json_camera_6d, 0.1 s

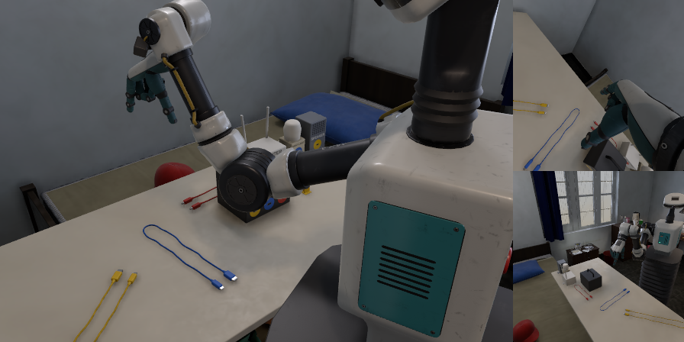R -223 -123 949, 1 86 50, -86 -25 45, 72, tips 15 -12 123, 15 106 124, 6 44 75, -10 41 66, -21 39 60. Base. Camera 767, -1 -86 -51
{"arm": {"position": [-0.223, -0.123, 0.949], "rotation": [-0.514, 0.437, -0.739, -0.858, -0.253, 0.447], "gripper": 0.072, "thumb": [0.015, -0.012, 0.123], "index": [0.015, 0.106, 0.124], "middle": [0.006, 0.044, 0.075], "ring": [-0.010, 0.041, 0.066], "little": [-0.021, 0.039, 0.060]}, "base": [0.000, 0.000, 0.000]}

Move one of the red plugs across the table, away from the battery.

{"arm": {"position": [-0.224, -0.117, 0.953], "rotation": [-0.514, 0.436, -0.739, -0.858, -0.254, 0.446], "gripper": 0.072, "thumb": [0.015, -0.012, 0.123], "index": [0.016, 0.106, 0.124], "middle": [0.006, 0.043, 0.075], "ring": [-0.010, 0.041, 0.066], "little": [-0.021, 0.039, 0.059]}, "base": [0.000, 0.000, 0.000]}
